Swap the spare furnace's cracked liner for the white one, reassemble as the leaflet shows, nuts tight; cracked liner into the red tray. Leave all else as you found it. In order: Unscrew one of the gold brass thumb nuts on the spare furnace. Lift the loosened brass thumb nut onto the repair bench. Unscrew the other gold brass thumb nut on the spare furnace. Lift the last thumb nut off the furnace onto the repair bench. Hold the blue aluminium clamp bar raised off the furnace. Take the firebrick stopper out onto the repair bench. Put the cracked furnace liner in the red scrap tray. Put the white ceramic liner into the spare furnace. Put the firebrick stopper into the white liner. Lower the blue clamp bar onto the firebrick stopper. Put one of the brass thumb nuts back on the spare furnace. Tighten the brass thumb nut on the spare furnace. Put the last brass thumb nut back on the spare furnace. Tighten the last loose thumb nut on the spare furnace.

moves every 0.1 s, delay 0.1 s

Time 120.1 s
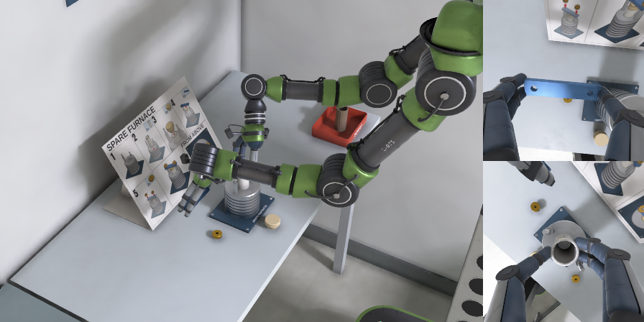C540 R506828629475596492463498593032t500476644i512524646m488525646e600765646 L474832602470595513548504588106t500560646i512437647m488437647e566774556

R502527501t500521494i500479493m500479493
R502523501
R502518500
R502511500t500521492i500482493m500481493
Rt500519493i500484494m500483494
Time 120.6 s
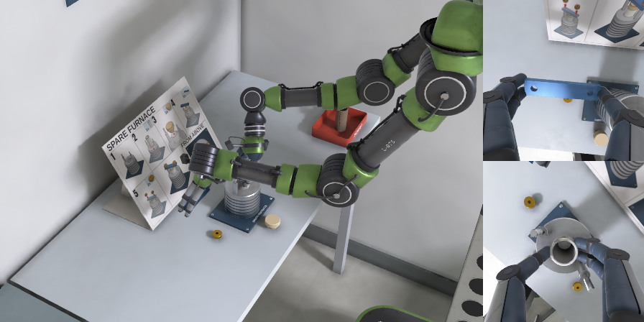C540 R506838629475596492463498593032t500475645i512523646m488524646e598763646 L474832602470595512548504588106t500560646i512437647m488437647e566774556

Rt500517494i500485495m500485495
Rt500516495i500486495
hold
Rt500517495
R502500500t500513497i500489497m500488497
R501500500t500505499i500496499m500496499
Rt500499500i500501500m500501500
Rt500498500i500502500m500502500
R501498500t500497500i500503500m500503500
R502488500t500496500i500504500m500504500
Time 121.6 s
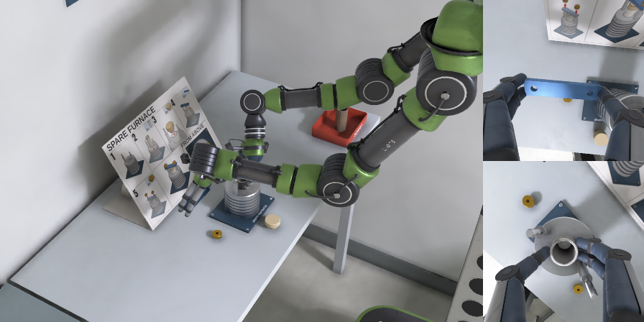C540 R506839629475596492463498593037t500472645i512526646m488527646e598763646 L474832602470595512548504588106t500560646i512437647m488437647e566774556

R502475500t500491500i500510500m500510500
R502460500
R504450499500501500500m500506500
R513451492500505500500
R524463483500510501500
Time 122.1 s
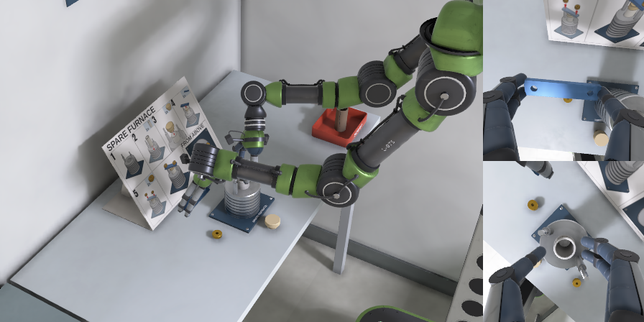C540 R506827629474596492464498593055t500463645i512535646m488536646e602766645 L474832602470595513548504588106t500560646i512437647m488437647e566774556

R535490474499516501500t500499500
R541519469499521502500
R542542467498524502500
R541553469498525503500
R537556472498524503500
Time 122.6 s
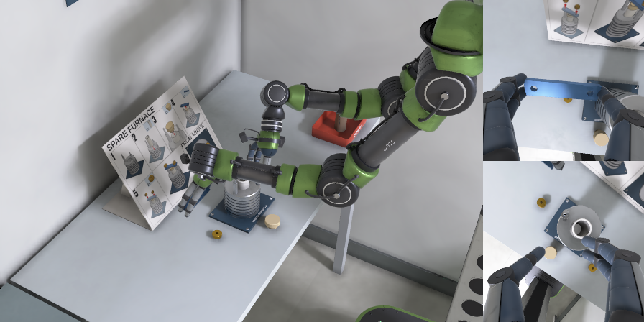C540 R519829619472596498487499599056t500463645i512536646m488536646e621778640 L474832602470595513548504588106t500560646i512437647m488437647e566774556

R533555476499521502500
R524548483499515502500 Lt500474501
R516539489499509501500
R508525495
R504513498500502501500
